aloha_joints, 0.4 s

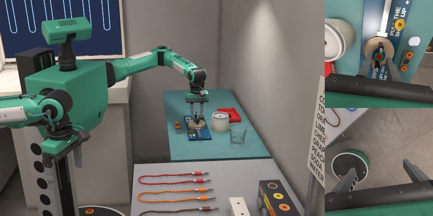R joints 12 109 1 106 112 -97 15, 424 -549 255, 0 0 -100, 0 -100 0, 110. L joints 99 67 -99 112 93 -87 -22, 525 368 76, 0 0 -100, -91 -41 0, 33. Torso joints 567. Base. Camera 1022 -1252 812, -36 85 -38, 92 38 -2
[1.727, 1.173, -1.735, 1.949, 1.615, -1.526, -0.380, 0.30, 0.204, 1.903, 0.025, 1.844, 1.952, -1.702, 0.270, 1.00, 0.567, 0.000, 0.000, 0.000]

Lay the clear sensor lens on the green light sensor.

[1.773, 1.164, -1.681, 2.049, 1.672, -1.599, -0.266, 0.39, 0.205, 1.903, 0.025, 1.844, 1.952, -1.702, 0.270, 1.00, 0.567, 0.000, 0.000, 0.000]
